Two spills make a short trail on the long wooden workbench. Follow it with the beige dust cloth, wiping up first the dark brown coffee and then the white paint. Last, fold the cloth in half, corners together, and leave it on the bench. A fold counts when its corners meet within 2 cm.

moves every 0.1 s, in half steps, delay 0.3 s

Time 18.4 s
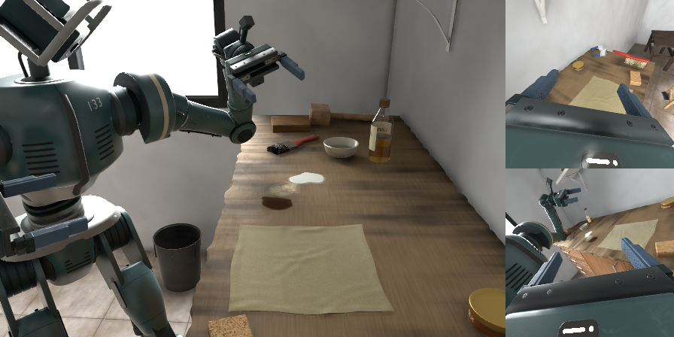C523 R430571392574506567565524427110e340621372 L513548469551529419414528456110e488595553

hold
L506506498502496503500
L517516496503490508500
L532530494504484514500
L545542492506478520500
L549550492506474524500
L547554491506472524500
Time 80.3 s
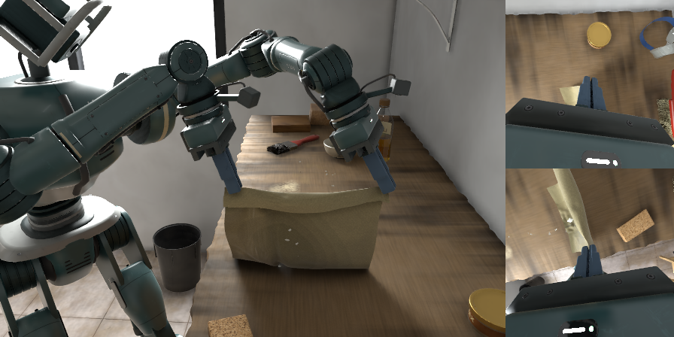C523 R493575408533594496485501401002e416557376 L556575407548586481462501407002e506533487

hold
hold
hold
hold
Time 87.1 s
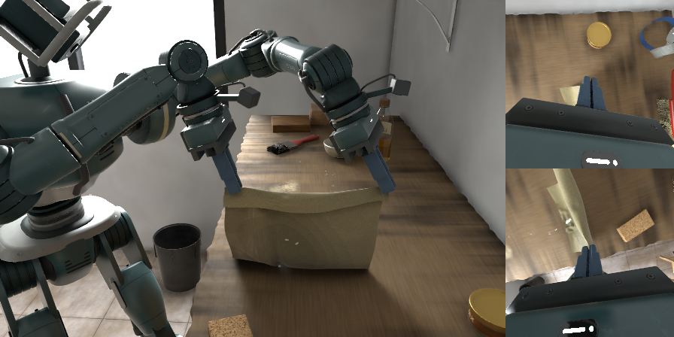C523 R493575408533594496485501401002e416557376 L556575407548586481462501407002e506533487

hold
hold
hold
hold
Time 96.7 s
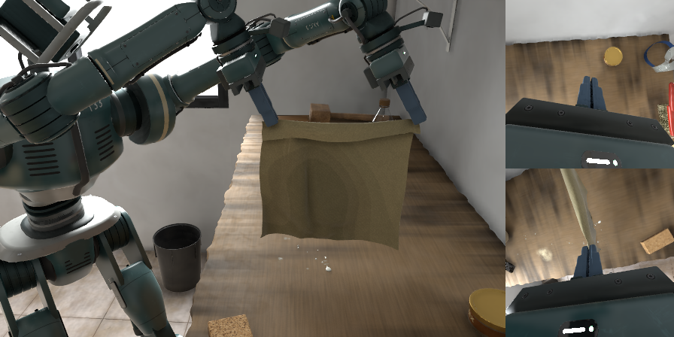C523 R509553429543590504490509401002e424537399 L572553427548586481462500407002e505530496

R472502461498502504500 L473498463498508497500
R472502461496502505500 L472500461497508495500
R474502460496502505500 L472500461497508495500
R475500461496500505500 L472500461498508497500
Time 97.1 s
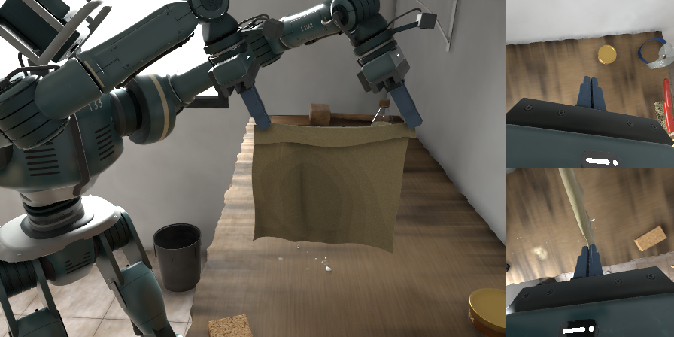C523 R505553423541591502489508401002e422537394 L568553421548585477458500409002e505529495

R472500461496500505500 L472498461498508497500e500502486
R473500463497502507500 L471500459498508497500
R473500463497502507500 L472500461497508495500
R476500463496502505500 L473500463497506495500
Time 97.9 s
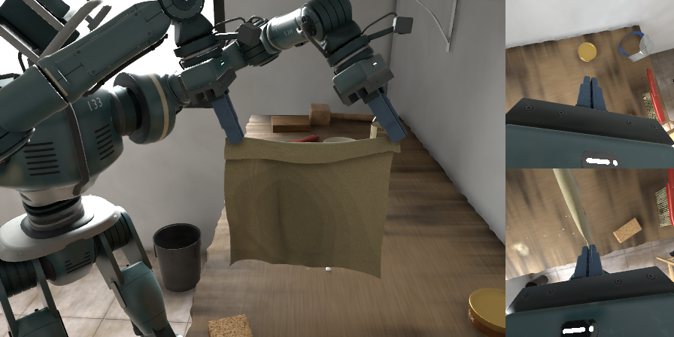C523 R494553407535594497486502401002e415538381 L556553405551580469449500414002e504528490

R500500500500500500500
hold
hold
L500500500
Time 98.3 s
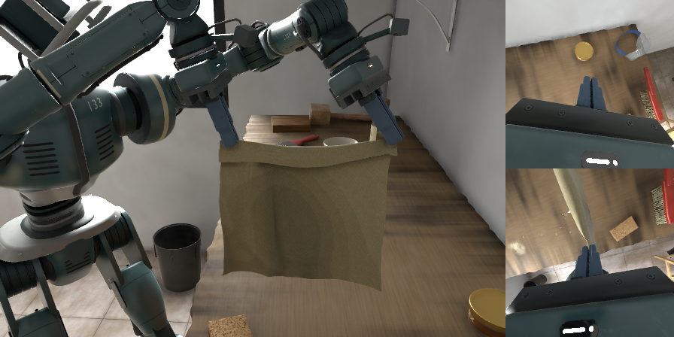C523 R492553405534594496486501401002e414538379 L555553403551580468448499415002e505530488

hold
hold
hold
hold
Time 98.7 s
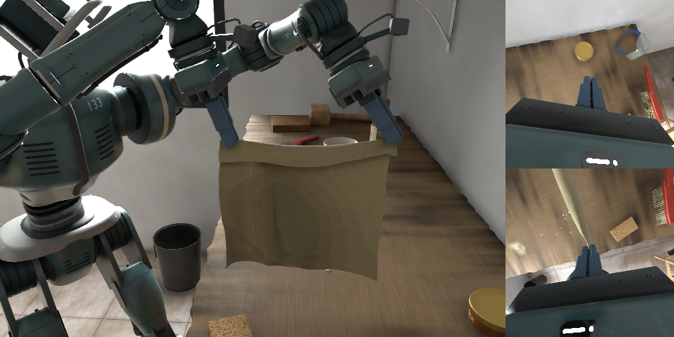C523 R492553405534594496486501401002e414538379 L555553403551580468448499415002e505530488

hold
R500510507 L502510506
R500520514 L500520514503498501500
R502534525 L502534525504494502500
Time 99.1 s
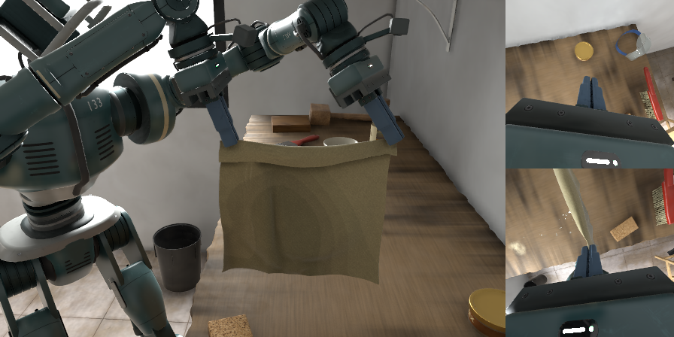C523 R492553405534594496486501401002e414538379 L555553403551580468448499415002e505530488

R502542532502500499500 L503542534502492503500e505500533
R501542542 L502542544502492503500
R500534550503500501500 L502534551503492505500
R501524559504498499500 L503524560503492505500
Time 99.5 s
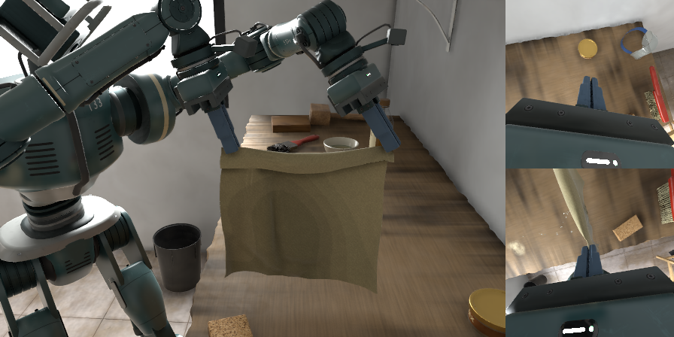C523 R492558409534594496486501401002e414540379 L555558406551581471450501413002e506531491

R502516565506498501500 L503516567502492506500
R502512568506498501500 L503510570502492506500e500498555
R503510570504498499500 L502512568503490505500e495494551
R500516567506498498500e514494525 L502516565503492505500
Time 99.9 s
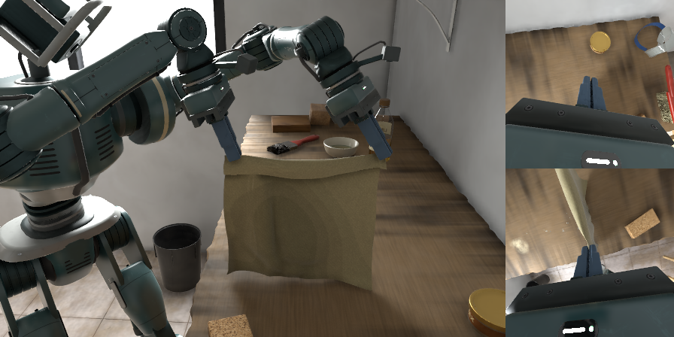C523 R493565419534594499486504401002e417544380 L556565418550583475456500410002e507532500

R502524565e511496524 L502524565503494505500
R503532563504498499500 L504532564
R502540561506498501500 L503538563
R500544555506498501500 L502544558
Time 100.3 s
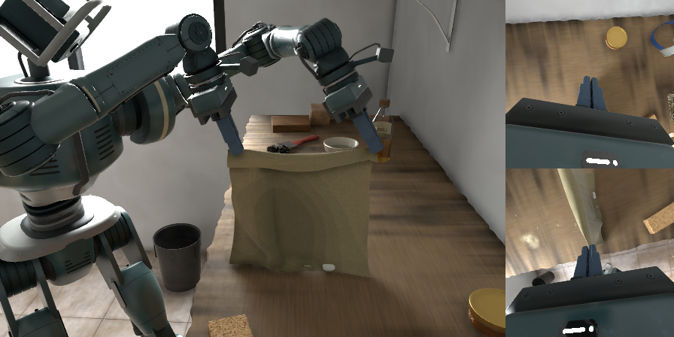C523 R493568434534594503487507401002e420544386 L556568432548585480461500408002e506532512

R502546554504498499500 L502548554
R501552549505498497500 L503552548
R502558544507498496500 L502556544
R501562538507496496500 L501560538
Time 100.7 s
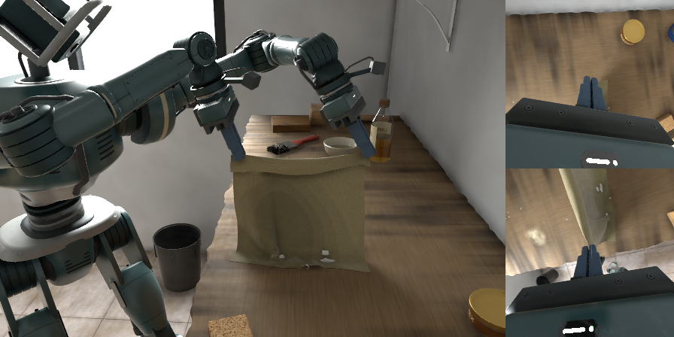C523 R493577446534594506489510401002e424547391 L557577445548586480462500408002e506538524

R500560533507496496500 L501562535
R500548526504498495500 L501550528
R500534519505498497500 L500534519
R499516510 L501516509
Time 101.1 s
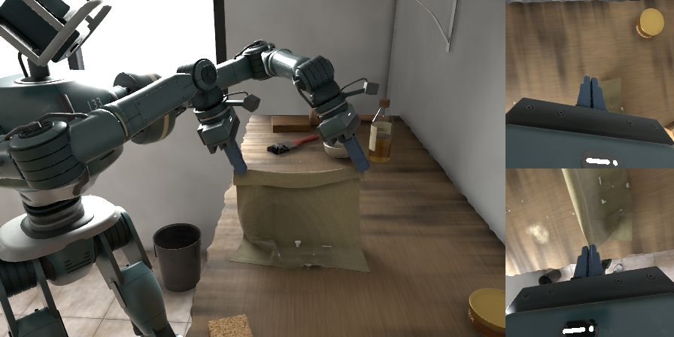C523 R494589455536593510491515401002e426553393 L557589454548586480462500408002e505545533

L499506503
hold
hold
hold
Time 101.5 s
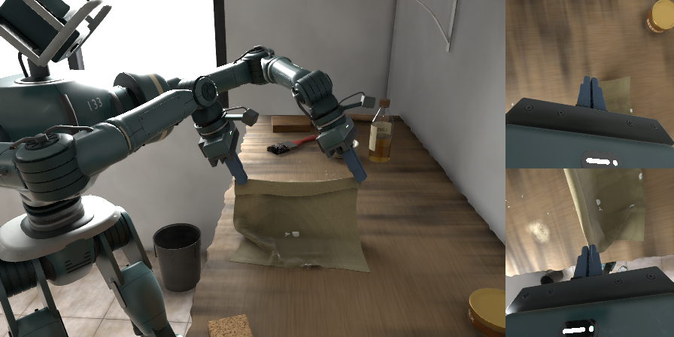C523 R494595459538592513492518402002e427558393 L557595457548586480462500408002e504549537

hold
hold
hold
hold
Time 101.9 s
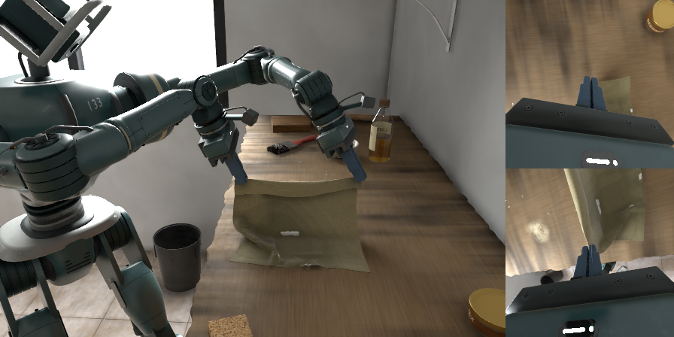C523 R494595459538592513492518402002e427558393 L557595457548586480462500408002e504549538

R500502500
hold
hold
hold
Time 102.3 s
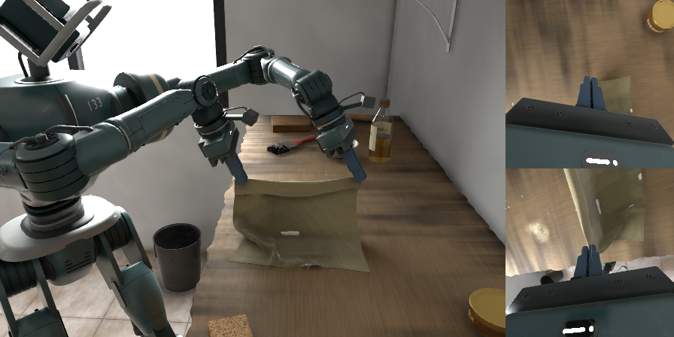C523 R494595459538592513492517402002e427558393 L557595457548586480462500408002e504549538

hold
hold
hold
hold
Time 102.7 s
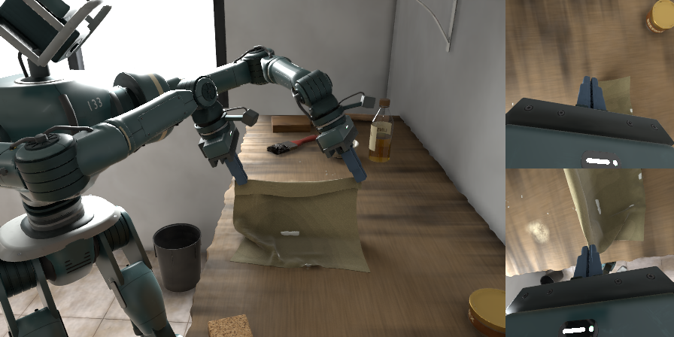C523 R494595459538592513492517402002e427558393 L557595457548586480462500408002e504549537

hold
hold
hold
hold
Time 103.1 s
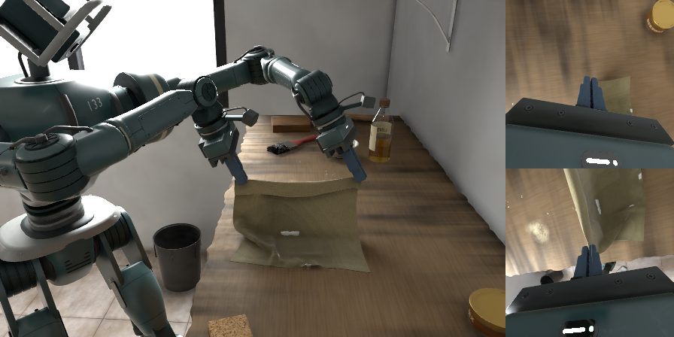C523 R494595459538592513492517402002e427558393 L557595457548586480462500408002e504549537

hold
hold
hold
R500486493498502501500 L500488493
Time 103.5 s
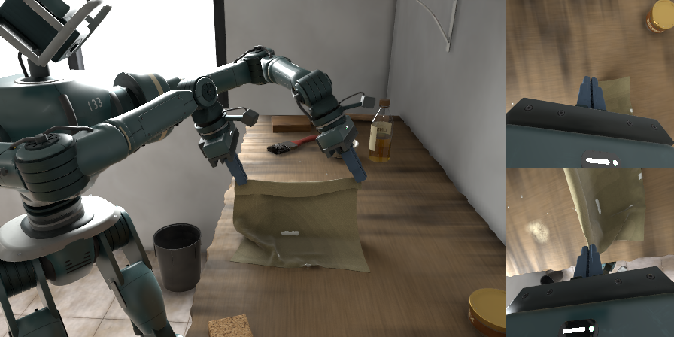C523 R494595459538592513492517402002e427558393 L557595457548586480462500408002e504549537

R499472484497502502500 L499472484
R498454475495502503500 L498454475
R499444469493502504500 L498442468
R499438465492504505500 L498440463500498500500
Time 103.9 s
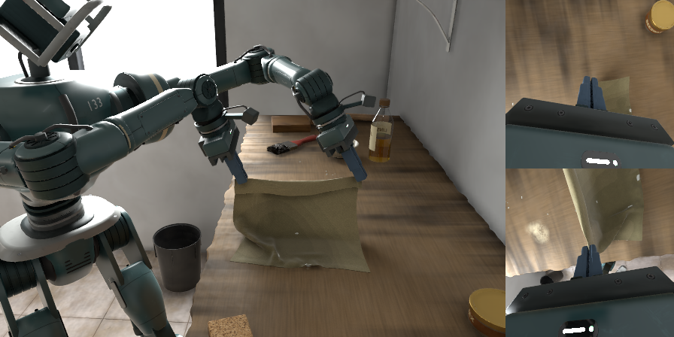C523 R494593458537592512491517402002e427558393 L557593456548586480462500408002e504548537

R499440462493504504500 L498442461
R498446461495502503500 L498446461
R498452461 L498452461
R500456460497500499500 L499458458
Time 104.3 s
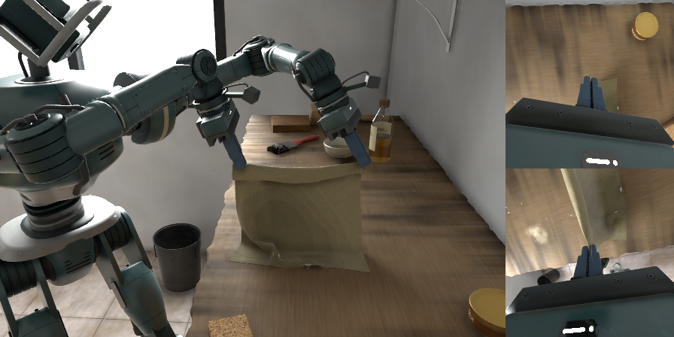C523 R493582451534594507489511401002e426551393 L557582449548586481462500407002e505542531

R500460460497502499500 L499460458
R498468468 L500468467
R499478479497500499500 L500478478
R501490490 L501490490
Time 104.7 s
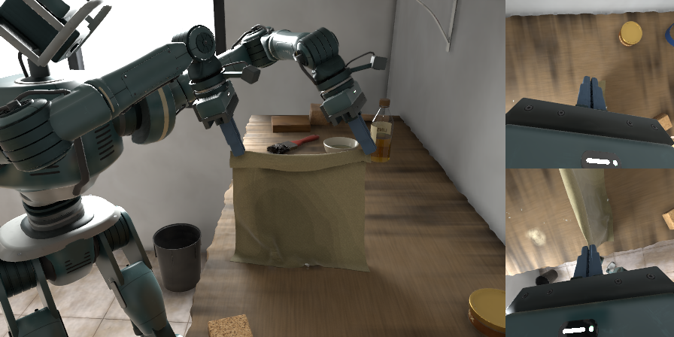C523 R493572443534594504488509401002e423545391 L556572441548586481462500407002e505534522

hold
R500500500
R500500500
hold
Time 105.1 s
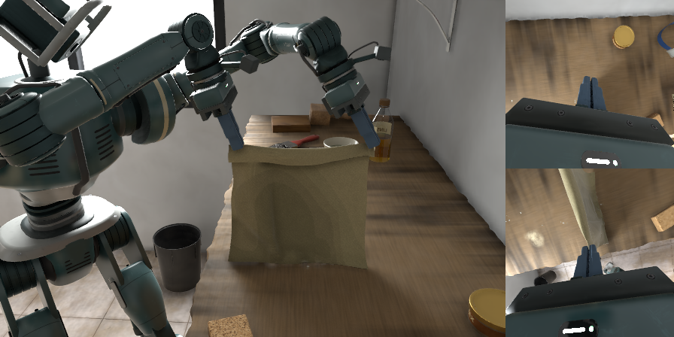C523 R493568439534594503488507401002e422542389 L556568437548586481462500407002e505531517

hold
hold
hold
hold
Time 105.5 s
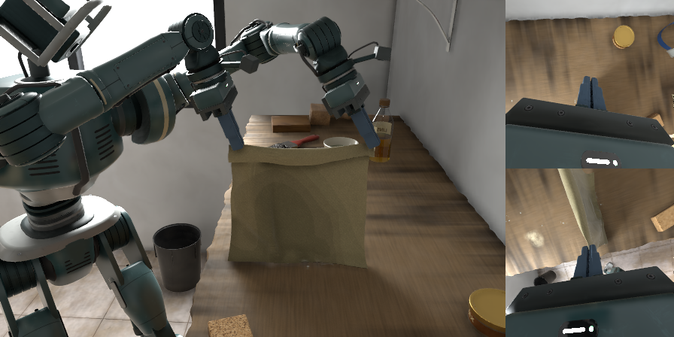C523 R493568439534594503488507401002e422542389 L556568437548586481462500407002e505531517

hold
hold
hold
hold
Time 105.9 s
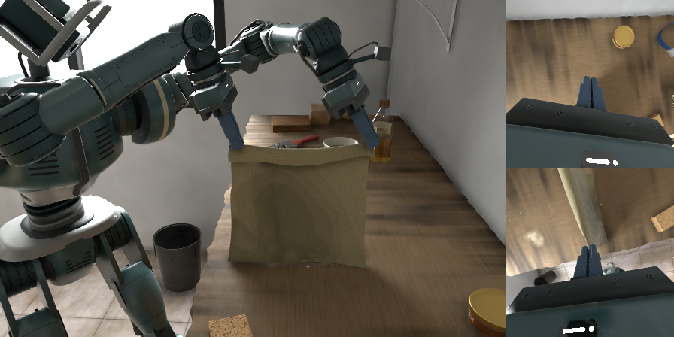C523 R493568439534594503488507401002e422542389 L556568437548586481462500407002e505531517

hold
hold
hold
hold
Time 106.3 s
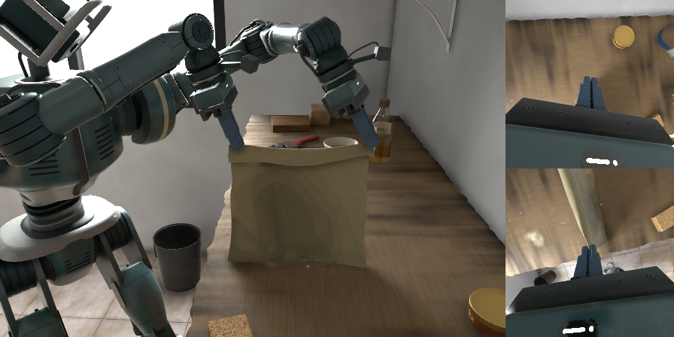C523 R493568439534594503488507401002e422542389 L556568437548586481462500407002e505531517

L499500498
hold
hold
hold
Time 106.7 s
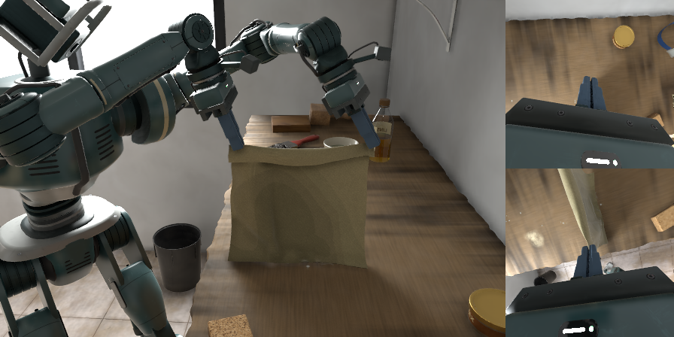C523 R493568439534594503488507401002e422542389 L556568437548586481462500407002e505531517

hold
hold
hold
hold
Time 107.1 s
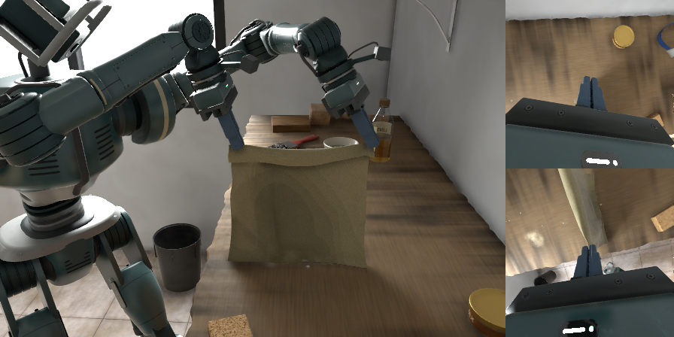C523 R493568439534594503488507401002e422542389 L556568437548586481462500407002e505531517

hold
hold
hold
hold
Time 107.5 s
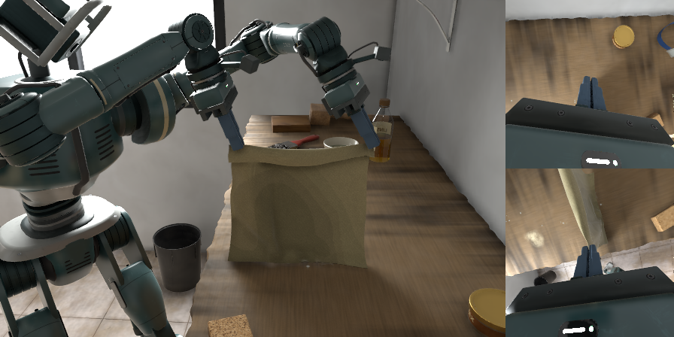C523 R493568439534594503488507401002e422542389 L556568437548586481462500407002e505531517

R501500509503500501500 L500500512
R501502521 L501502523
R501502535503500501500 L501502535
R501504542503498501500 L501504542
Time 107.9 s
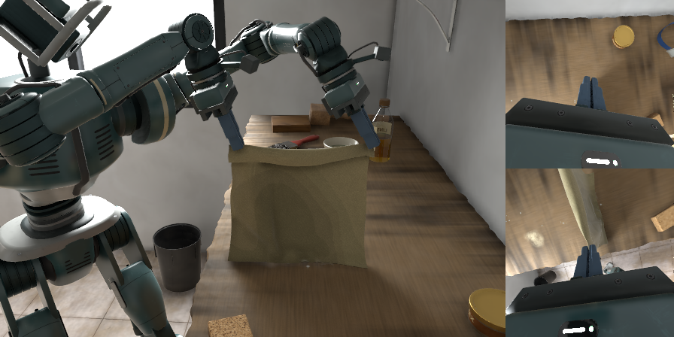C523 R493568439534594503488508401002e422542389 L556568437548586481462500407002e505531517

R502510547506498498500 L502510547
R502516547507498496500 L501516549
R501526549508496495500 L502528551
R501534549509496492500 L502536551
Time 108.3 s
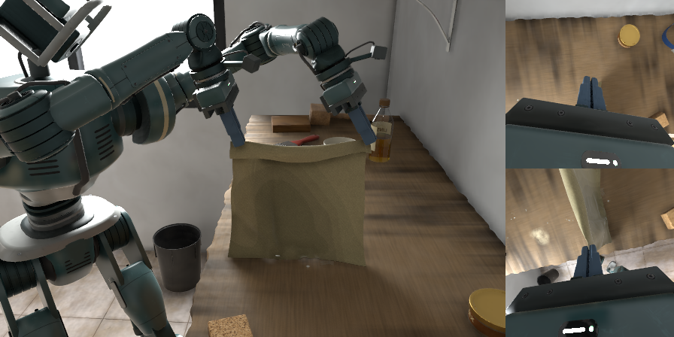C523 R493569446534594506489510401002e423542393 L556569444548586481462500407002e505533523

R501542549511496491500 L503542548e496546548
R500546548512496492500 L502546547
R500552543513494494500 L502552544
R500556540514492493500e507550496 L502556539
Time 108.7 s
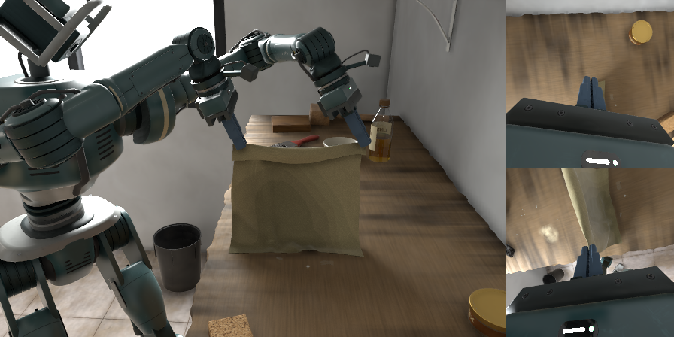C523 R494575456538592512491516402002e425546395 L557575455548586480462500407002e503539533

R501560535516492495500e505556492 L501558535
R501558531516494495500e502552492 L501558531
R501546523512496497500e500540493 L501546523e491524523
R498534516508496497500 L499536517
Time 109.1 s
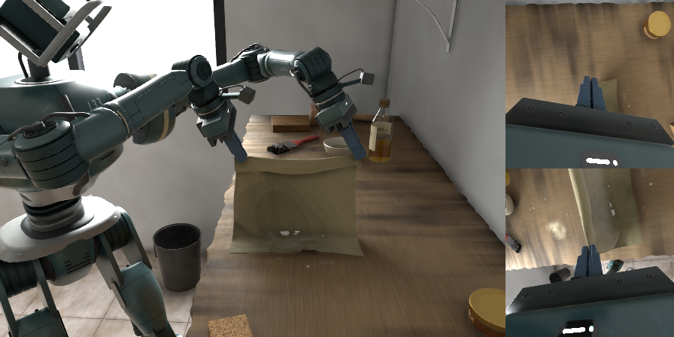C523 R494586466542588522497526403002e427554395 L557586464548586481462500407002e502548541

R500516507 L501516509
hold
hold
hold
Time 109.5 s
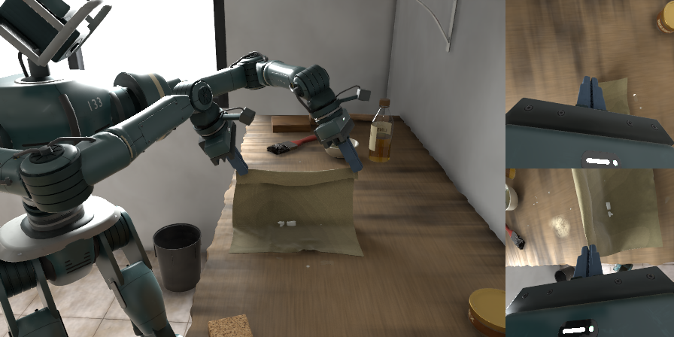C523 R494595470543585530500533406002e427563394 L557595468548586481462500407002e500554546

hold
hold
hold
hold
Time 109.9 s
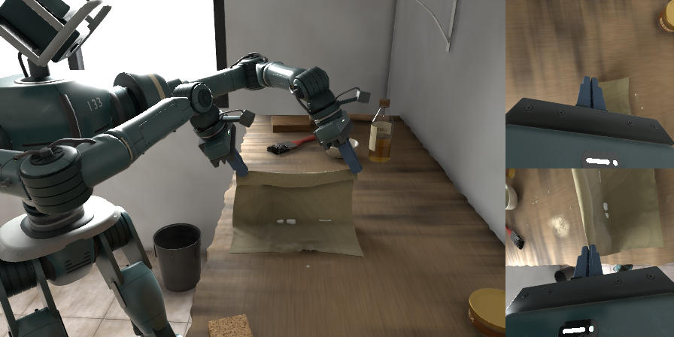C523 R494595470543585530500533406002e427563393 L557595468548586481462500407002e500555547

hold
hold
hold
hold
